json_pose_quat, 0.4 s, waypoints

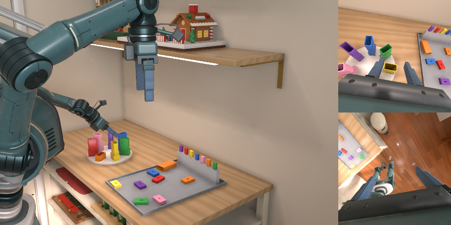R 387 -284 540, 0 0 -100, 0 -100 0, 110. L 365 513 155, 68 18 -71, 26 -97 1, 53. Base. Camera 244 -1128 737, 23 93 -28, 97 -24 -1
{"right": {"position": [0.387, -0.284, 0.540], "rotation": [0.000, 1.000, 0.000, 0.001], "gripper": 0.110}, "left": {"position": [0.365, 0.513, 0.155], "rotation": [0.047, -0.916, -0.123, -0.379], "gripper": 0.053}, "base": [0.000, 0.000, 0.000]}

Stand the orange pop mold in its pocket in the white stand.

{"right": {"position": [0.388, -0.283, 0.540]}, "left": {"position": [0.472, 0.431, 0.119], "rotation": [0.074, -0.908, -0.185, -0.368]}}
